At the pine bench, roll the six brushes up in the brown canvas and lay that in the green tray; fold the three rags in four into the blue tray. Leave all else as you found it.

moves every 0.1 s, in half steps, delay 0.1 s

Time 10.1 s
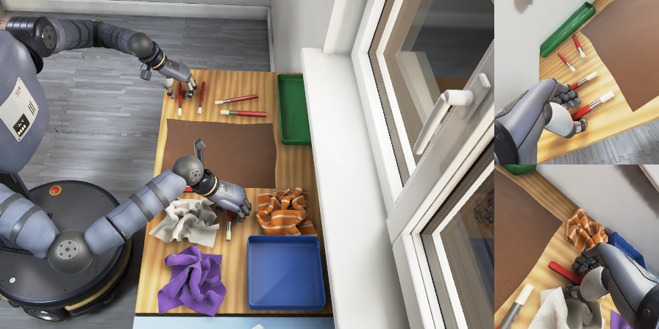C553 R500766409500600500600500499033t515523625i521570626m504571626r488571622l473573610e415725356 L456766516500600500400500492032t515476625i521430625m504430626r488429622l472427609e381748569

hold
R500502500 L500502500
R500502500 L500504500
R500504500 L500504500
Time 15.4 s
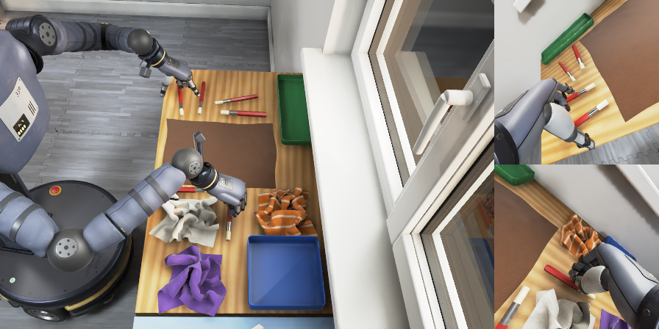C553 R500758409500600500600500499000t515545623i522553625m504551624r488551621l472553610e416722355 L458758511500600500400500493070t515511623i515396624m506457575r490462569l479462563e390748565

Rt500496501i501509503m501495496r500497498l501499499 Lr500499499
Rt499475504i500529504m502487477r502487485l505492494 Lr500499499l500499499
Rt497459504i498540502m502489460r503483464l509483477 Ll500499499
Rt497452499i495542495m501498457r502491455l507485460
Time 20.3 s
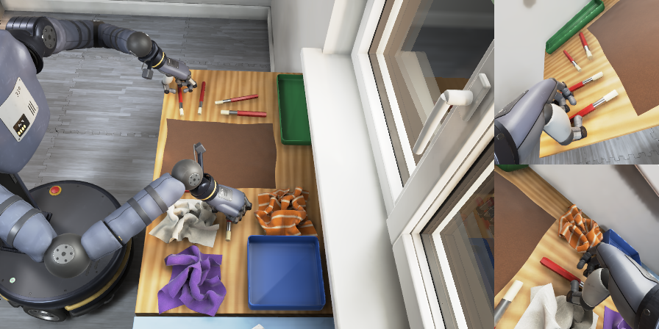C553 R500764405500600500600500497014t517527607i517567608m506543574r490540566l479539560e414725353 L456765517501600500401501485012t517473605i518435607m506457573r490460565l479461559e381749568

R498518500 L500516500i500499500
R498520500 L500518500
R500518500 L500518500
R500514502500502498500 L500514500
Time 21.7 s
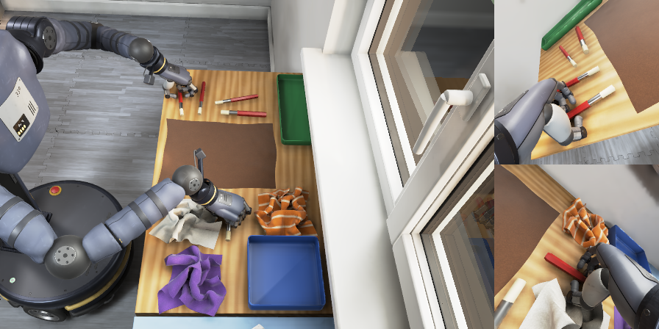C553 R500771405501600500600499497014t517527607i517568608m506543574r490540566l479539560e413729354 L456770518500600500401500485014t517474606i517433607m506457574r490460566l479461560e379750568

R498504500 L500500500
R500502498
hold
Rt500499500
hold
Rt500499499
R500502500 L500504500
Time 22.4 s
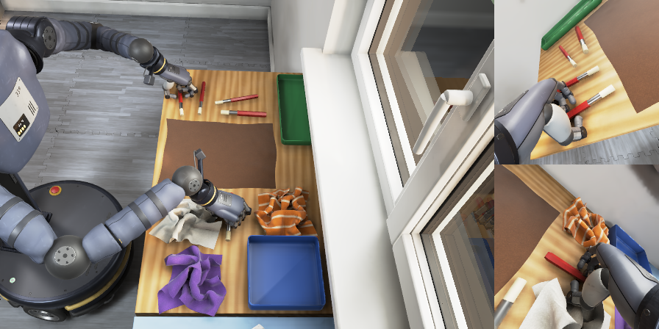C553 R500771405501600500600499497014t517526607i517568608m506543574r490540566l479539560e413729354 L456770517500600500401500485014t517474606i517433607m506457574r490460566l479461560e379750568

L500506500
hold
Rt500500501
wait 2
Rt500505500i500495500 Lt500495500i500504500
R500504500
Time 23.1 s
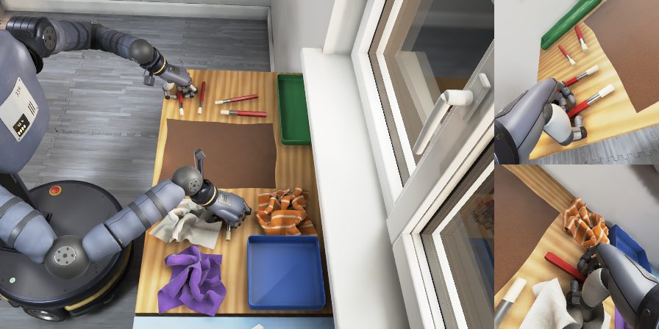C553 R500771405501600500600499497014t517526606i517568607m506543574r490540566l479539560e413729354 L456771517500600500401500485014t517473606i517433607m506457574r490460566l479461560e378750568

Li500505500
Ri500495500 Li501505500
Rt500502500
Ri500496500 Lt500499500i500505500
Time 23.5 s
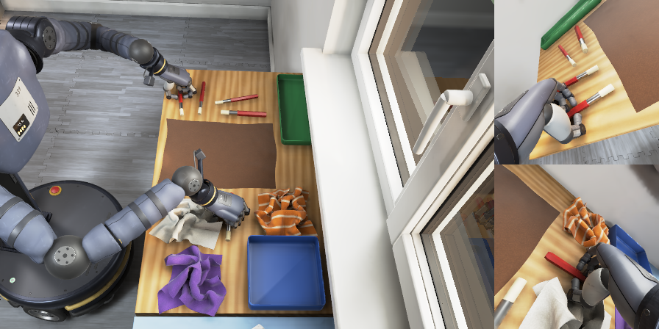C553 R500771405501600500600499497007t517531606i518562607m506543574r490540566l479539560e413729354 L456771517500600500401500485006t517468606i518438607m506457574r490460566l479461560e378750568

Ri500500501 Lt500498500i500504500
Rt500501499i500498499r500500499l500500499 L500502500t500497500i500505500
Rt501503498i501496498m500500497r500500497l501500497 Lt501500499i500501499l500500499
Lt501498498i501503498m500500497r500500497l500500497
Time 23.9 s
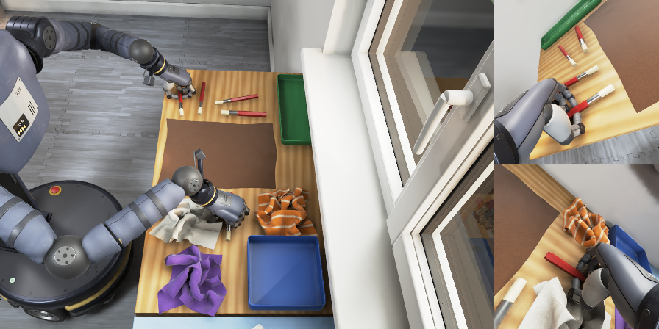C553 R500771405501600500600499497006t517531606i518560607m506543574r490540566l478539559e413729354 L456771517500600500401500485004t517467607i518442608m506457574r490460566l479461560e378750568

Rm500500497r500500497l501501497 Ll501500497
Rm500500497r500500497l501500497 Lt500496499i500504499m500500497r500500497
Rt500502499m500500497r500500497 Lm500500497r500500497l501499497
Rm500500497r500500497l500500498 Lm500500497r500500497
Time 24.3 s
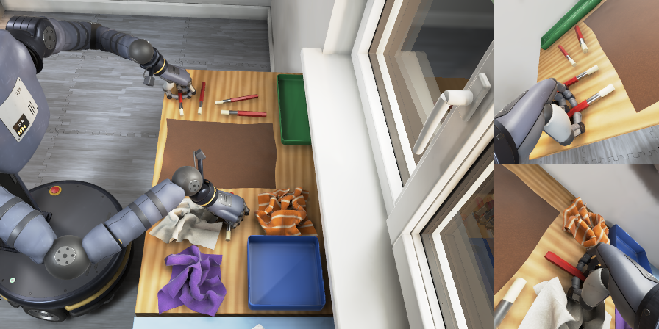C553 R500772405501600500600499497004t518533606i519560607m506543569r490540561l479539555e413729354 L456771517500600500401500485003t518467606i518442607m506457571r490460563l479461557e378750568

Lm500500497r500500497
Rt500502499m500500497r500501498l500501498 L500500500m500500497r500499497l500500498
R500500500 L500498500
R500496500 L500494500i501504498m500499498l500499498
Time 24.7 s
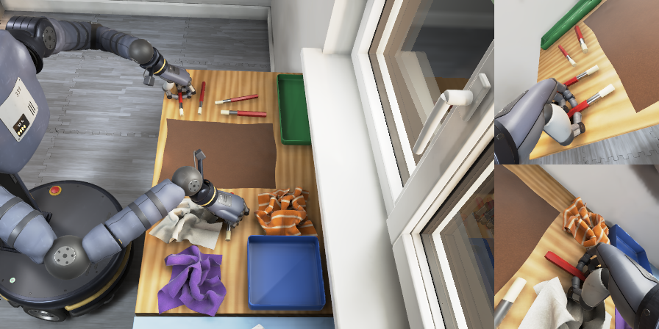C553 R500772405501600500600499497004t518533606i519560607m506543566r491540559l479540553e413729354 L456771517500600500401500485003t517467606i518442608m506456567r490460559l479460554e378750568

R500490500i501496499m500501499r499501499l500501499 L500488500
R500484500 L500484500t500496498i501504498m500499498r499499499l500499499
R500482500500500502500 L500482500
R500482500 L500482500
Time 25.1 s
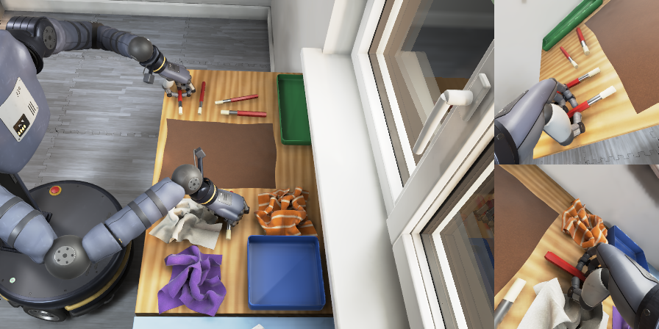C553 R500769405500600500600500497004t518533606i519560607m506544565r490541558l479541552e413728354 L456768517500600500401500485003t517466606i519442607m506455565r490459558l479459552e379750568

R500482500 L500482500
R500482500 L502482496
R500482500 L503484488
R500482500 L507488473500502500500
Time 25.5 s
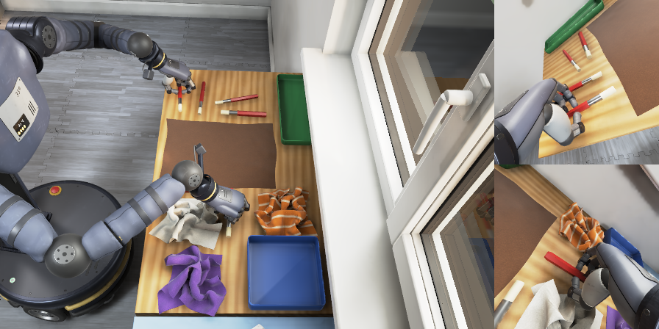C553 R500765405500600500600500497004t518533606i519560607m506544565r490541558l479541552e414727354 L456765517500600500401500485003t517466606i519442607m506455564r490459558l478459552e382749568

R500484500 L511492457500504500500
R500484500498500500500 L514496444500504500500
R500484502 L515496438500506500500
R498484504500498500500 L517498436500506500500
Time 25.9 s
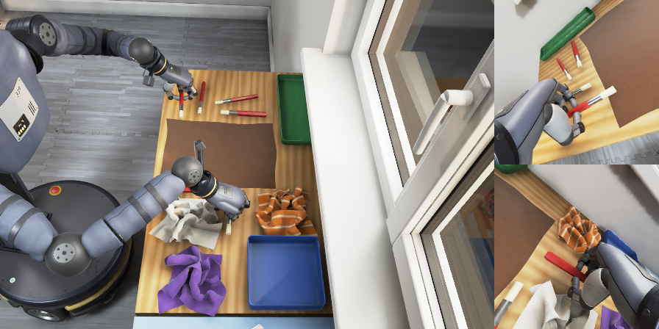C553 R500762405500600499600500497004t518533606i519560607m506544565r490541558l479541552e415725354 L459763507500600500401500488003t517466606i519442607m506455564r490459558l478459552e390752562

R495486507 L517498434500504500500
R493488507500498500500 L517498434498504500500
R493488509500496500500 L517498434498506500500
R493486511 L515498436500506498500
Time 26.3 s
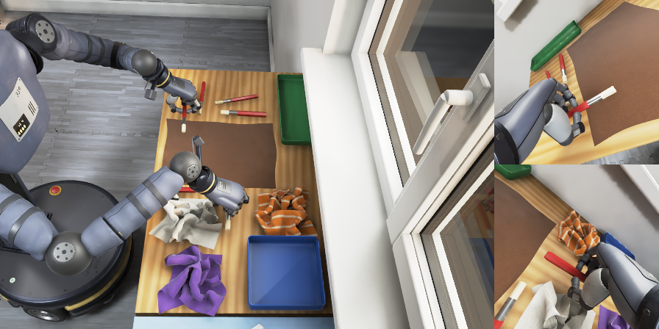C553 R499759407500600499600500498004t518533606i519560607m506544565r490541558l479541552e415724354 L463763492499600500400499492003t517466606i519442607m506455564r490459558l478459552e402756550

R493486511500496502500 L515496436500506498500
R495486509 L515496436
R495488507500498500500 L517498436500504500500
R495490507 L515500438500506500500
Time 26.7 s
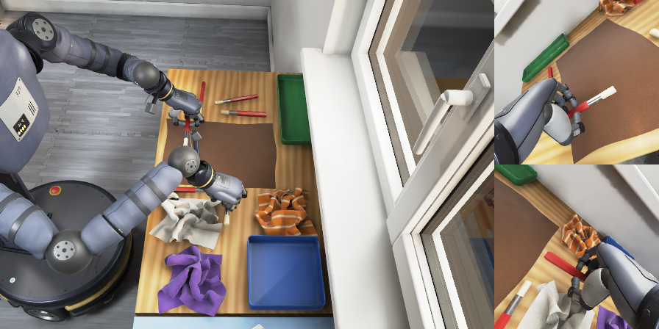C553 R498756409499600499600501501004t518533606i519560607m506544565r490541558l479541552e416723354 L466762478500600500400500495003t517466606i519442607m506455564r490459558l478459552e410758539

R496494504500498500500 L512504446
R498496504 L510508459500504500500
L509512471
L508516479
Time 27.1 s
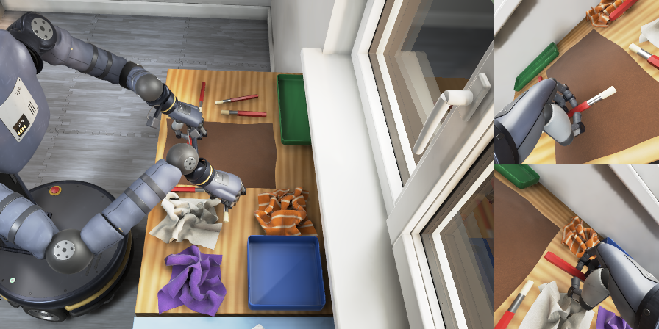C553 R497755410499600499600501502004t518533606i519560607m506544565r490541558l479541552e416722354 L469763467499600501400499499003t517466606i519442607m506455564r490459558l478459552e416758529

L504518481498502498500
L502514486
L503510492
L502506496
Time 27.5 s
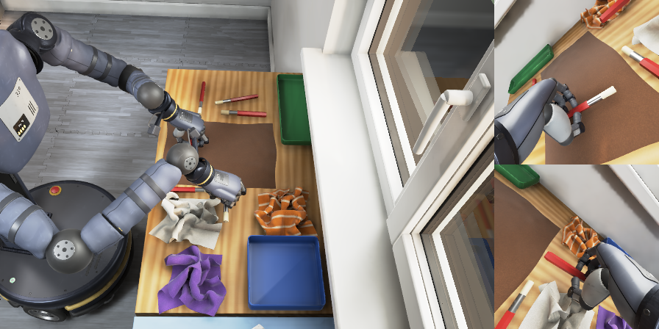C553 R497755410499600499600501502004t518533606i519560607m506544565r490541558l479541552e416722355 L470767463500600500400500500003t517466606i519442607m506455564r490459558l478459552e415759526

hold
hold
L500502500
L500506500
L500510502502498502500
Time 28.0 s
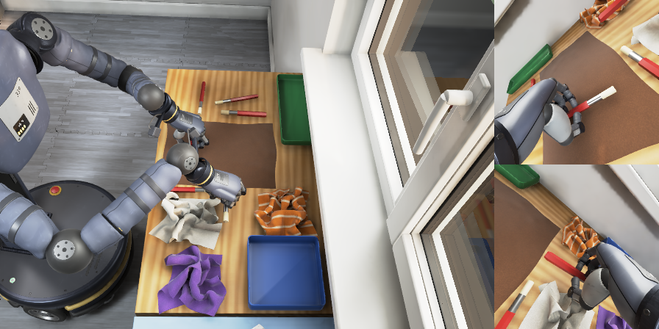C553 R497755410499600499600501502004t518533606i519560607m506544565r490541558l479541552e416722355 L471768463500600500400500500003t517466606i519442607m506455564r490459558l478459552e415760526

L500512502502496502500
L500510502500496500500
L500508500
hold
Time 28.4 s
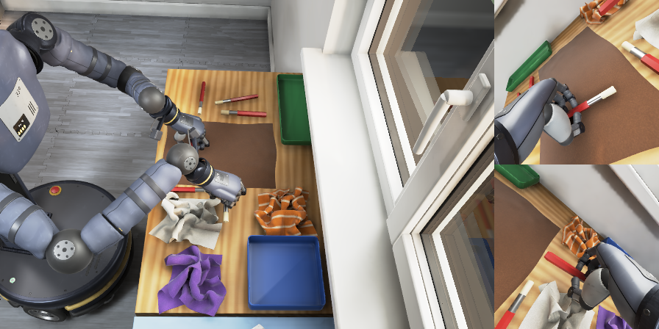C553 R497755410499600500600501502004t518533606i519560607m506544565r490541558l479541552e416722355 L471770463500600500400500498003t517466606i519442607m506455564r490459558l478459552e414760526

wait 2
Lt500498499i500502499
Lt499500500i500501500
Lt500502500i500498500
Lt500503500i500497500
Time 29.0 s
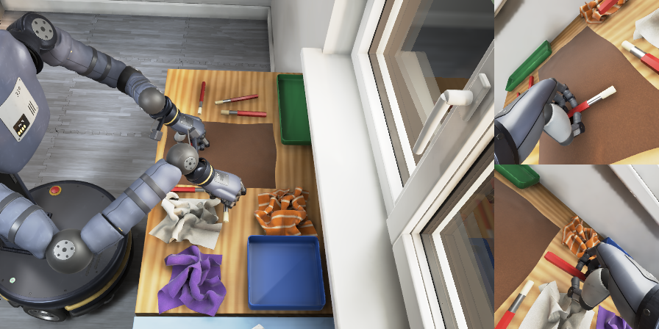C553 R497755410499600499600501502004t518533606i519560607m506544565r490541558l479541552e416722355 L471770463500600500400500498003t517466606i518442608m506455564r490459558l478459552e414761526

Lt501504500i500496500
Lt500505500i499493500m500501503r500500502l500500502
Lm500501506r500502503l500500503
Lt500502500m500500506r500501506l500500503
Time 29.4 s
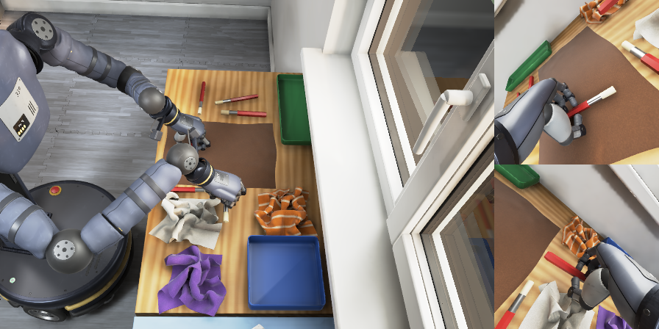C553 R497755410499600499600501502004t518533606i519560607m506544565r490541558l479541552e416722355 L471770463500600500400500498010t517471606i518437608m506456565r490459558l478459553e414761526

Lm500500506l501502504
Lm500500504r500500504
Lm500500503l501501503
Lm500500502r500500502l500500502
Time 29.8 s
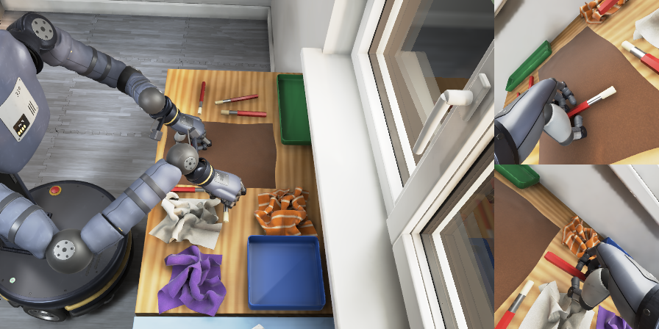C553 R497755410499600499600501502004t518533606i519560607m506544565r490541558l479541552e416722355 L471770463500600500400500498013t517473606i518433608m506456572r490460564l479460557e414761526

hold
hold
L498496502
L498490502
L500482502
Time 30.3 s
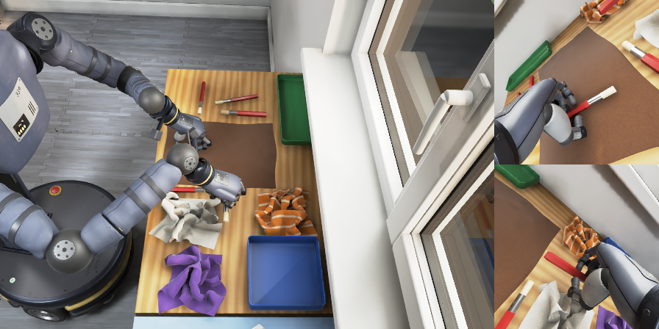C553 R497755410499600499600501502004t518533606i519560607m506544565r490541558l479541552e416722355 L470770464500600500400500498013t517473606i518433608m506456574r490460566l478460559e414761526

L500476502t500501500i500499500
L503476506500502500500
L507476509500506500500e511484513
L514482517500514500500
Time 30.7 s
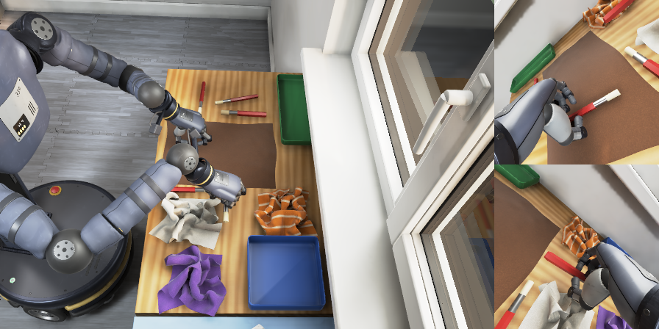C553 R497755410499600500600501502004t518533606i519560607m506544565r490541558l479541552e416722355 L471765464500600500400500499015t517474606i518433608m506456574r490460566l478460559e416759526

L519488522500522500500
L523492528500526500500
L527494529500530500500
L527494529498530498500
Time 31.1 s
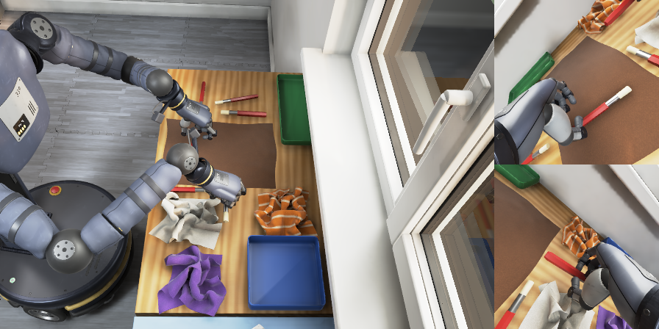C553 R497755410499600500600501502004t518533606i519560607m506544565r490541558l479541552e416722355 L475762470500600501401500516015t517474606i518432608m506456574r490460566l478460559e417755532

L527496529498530500500
L527496529500530500500
L527494529500530500500
L525494529500530500500
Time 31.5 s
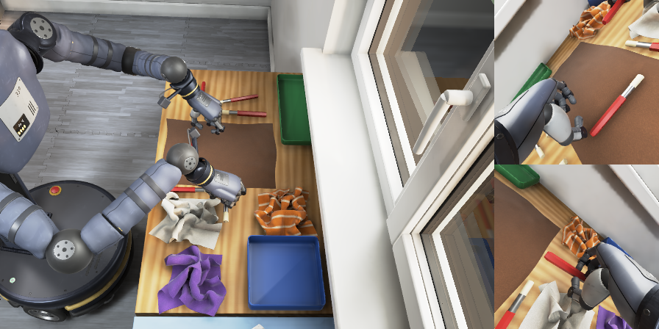C553 R497755410499600500600501502004t518533606i519560607m506544565r490541558l479541552e416722355 L482761476500600500408500539015t517474606i518432608m506456574r490460566l478460559e415752540

L527494529500530498500t500501500i500499500
R495500507 L527496529500530498500
R492500517 L527496529500530500500
R485500532 L527494529500530500500
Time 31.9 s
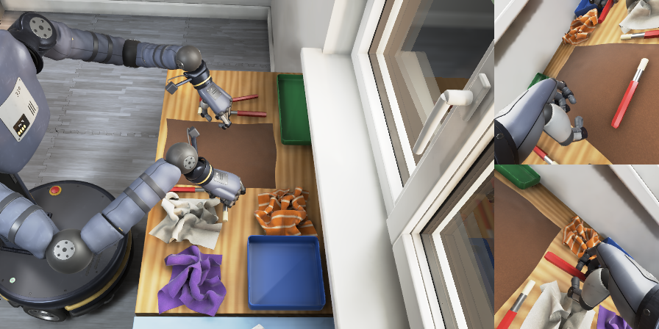C553 R497755411499600500600501502004t518533606i519560607m506544565r490541558l479541552e416722355 L488760482500600500419500559016t517475606i518432608m506456574r490460566l478460559e416748544

R481500544 L525496529500530500500
R475500551e510498519 L525496529500530500500
R474500553500502498500 L527494529500532500500
R474500555 L527494529500532500500
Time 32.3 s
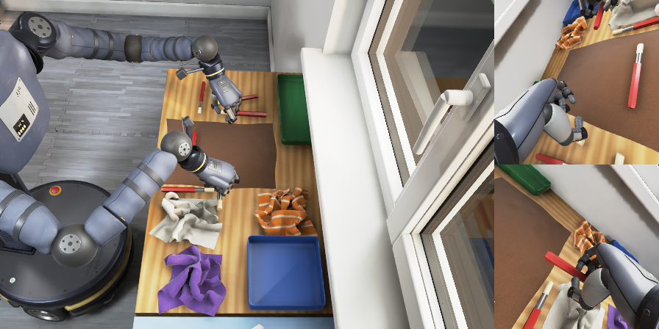C553 R492755421499600499600501502004t518533606i519560607m506544565r490541558l479541552e417723358 L494759489500600500435500576016t517475606i518431608m506456574r490460566l478460559e418744546

R474502555 L527496527500530500500
R474502557 L527496529500530500500
R474500555 L527494529500530500500
R474500555 L527494527500530500500
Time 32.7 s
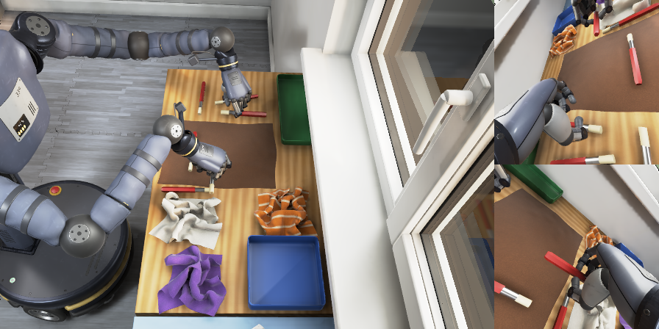C553 R486755433500600499600500501004t518533606i519560607m506544565r490541558l479541552e420724364 L500758495500600500455500589016t517475606i518431608m506456574r490460566l478460559e422739544

R474500555502502500500 L525496527500530500500
R474502555e510498535 L525500525500530498500
R474502555 L524504521502530498500
R476502553 L521510512502530500500
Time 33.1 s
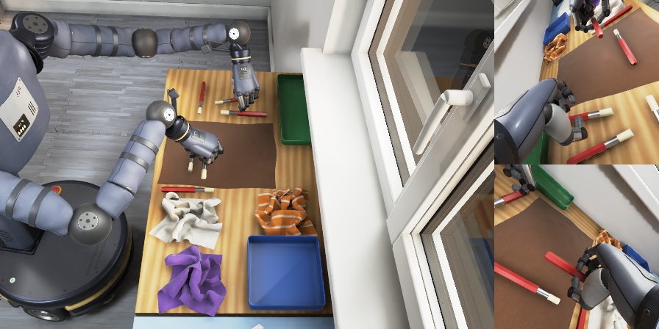C553 R481756445500600500600500500004t518533606i519560607m506544565r490541558l479541552e422724372 L506758501500600499476500597016t517475606i518431608m506456574r490460566l478460559e429732539

R477504549 L520516502500528500500
R483508542 L518522496500524500500
R488512536 L513524494502522500500
R489516529 L508522495502516500500
